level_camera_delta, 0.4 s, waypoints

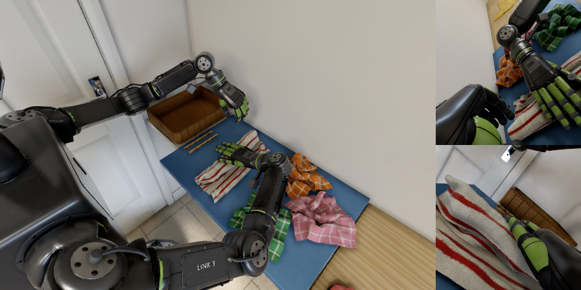R 34 682 530, -29 92 26, -69 -39 62, 28, tips 56 104 75, 27 143 97, 5 150 106, -18 145 98, -40 121 88. L 34 517 644, 10 98 14, -78 -1 62, 30, tips 15 -25 124, 21 -69 125, 4 -70 125, -12 -70 122, -28 -71 109. Base. Camera 669, -3 72 69, 100 4 0

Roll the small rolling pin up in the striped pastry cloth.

R519499482500500500501t499499501i500500500m500503496r500500500l500503497 L500500500t500500500i500499500m500500500r500500500l500500500 B500500500
